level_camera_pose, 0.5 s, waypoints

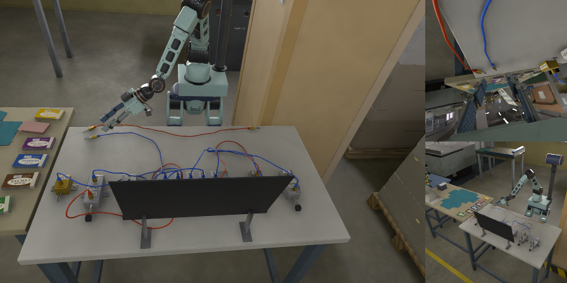R -386 804 941, -76 57 -31, 38 0 -92, 54. Base. Camera 1809, 6 68 73, 100 -9 0
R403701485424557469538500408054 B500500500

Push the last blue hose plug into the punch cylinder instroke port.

R396709484426557463545500411022
